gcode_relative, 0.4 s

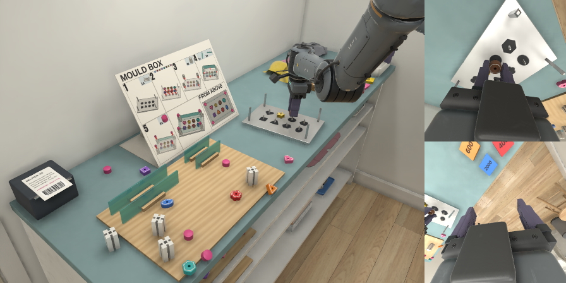R 619 -169 197, 0 0 -100, 0 -100 0, 94. L 565 155 51, 0 0 -100, -97 25 0, 28. Base. Camera -431 673 655, 81 -18 -57, -21 -98 1

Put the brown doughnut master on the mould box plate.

T2 G91 G1 X0.1 Y-0.3 Z-2.3 A0.0 B0.0 C0.0 S0.0
